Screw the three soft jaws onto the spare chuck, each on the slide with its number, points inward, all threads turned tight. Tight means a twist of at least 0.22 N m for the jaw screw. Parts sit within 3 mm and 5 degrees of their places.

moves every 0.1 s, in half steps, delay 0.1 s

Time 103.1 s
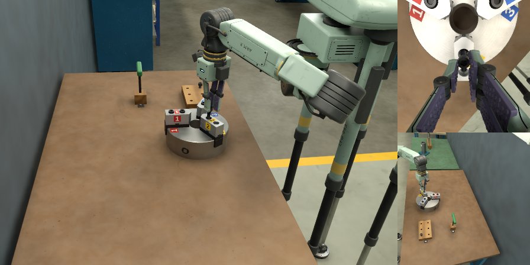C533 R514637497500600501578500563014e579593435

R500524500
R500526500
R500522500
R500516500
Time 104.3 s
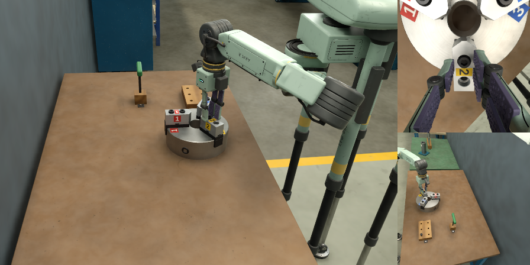C533 R514644496500600500577500563026e579596434

R498474564500500500503
R495490594
R492498610e400468535
R493500615e382488540
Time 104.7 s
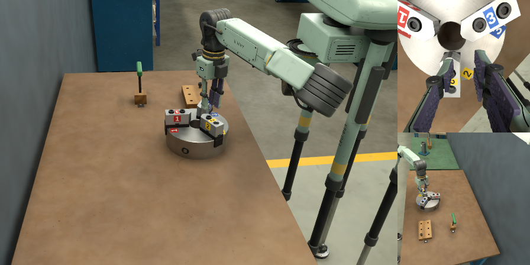C533 R514639509500600500577500563029e569589438

R495502615e369506547
R495502615e375500561
R495500615e378504572
R494500617e379512583
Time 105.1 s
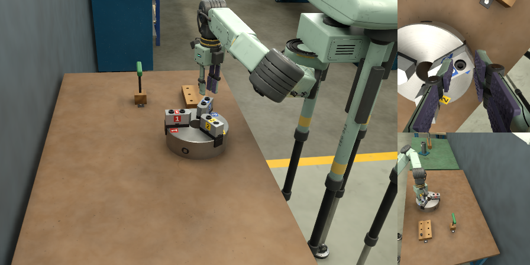C533 R513639532500600500577500563029e544587448

R494500619e385514593
R493500615e406500597
R493500615e412508605
R493502615e426506607
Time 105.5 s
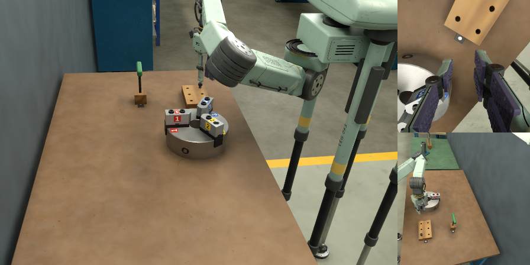C533 R511639557501600499577500563029e520588468

R494512613e441500606
R493524607e446516603
R494552582e451546581
R496576555e463554554
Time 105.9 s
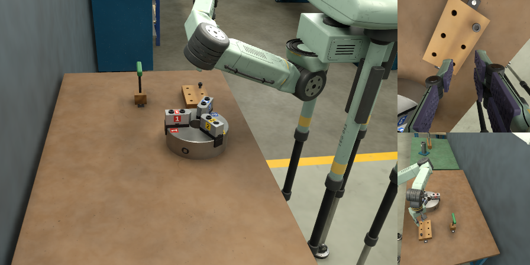C533 R510641580500600499577500563029e507589490

R496574526
R499558510
R500534500
R499518498
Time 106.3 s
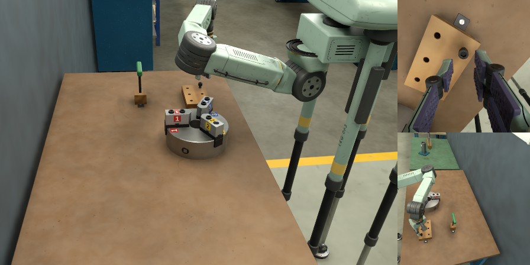C533 R510655588500600500577500563029e501598498

R498506499
hold
hold
hold
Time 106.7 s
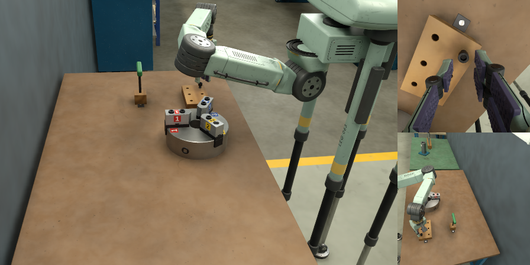C533 R510658588500600500577500563029e501599498

R500508500500500500497
R500516500
R500520500
R500518500
R500512500
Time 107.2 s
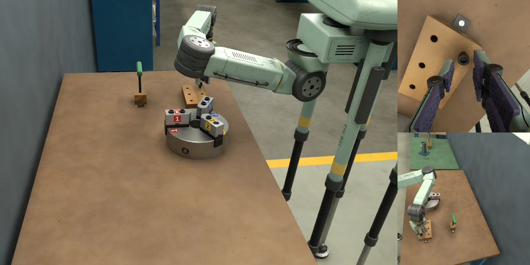C533 R510660588500600500577500564026e501600498

hold
hold
R500500500500500500484
hold
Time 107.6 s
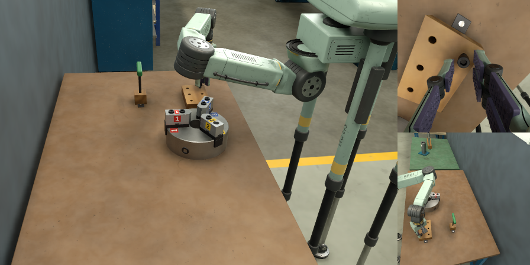C533 R510662588500600500577500563026e500601498

hold
hold
hold
hold
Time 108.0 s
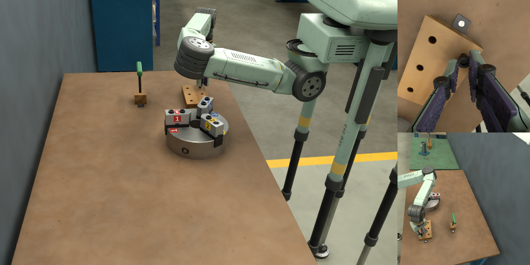C533 R510662588500600500577500563014e500601498

R500500500500500500496
R500500500500500500505
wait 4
R500476500
R500450500
R501422498
R500406494
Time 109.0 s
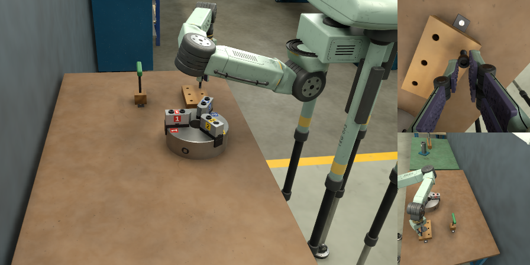C533 R510655588500600500577500563014e501598498

R502398480
R504404459
R506424431e528482441
R510448409e532500422
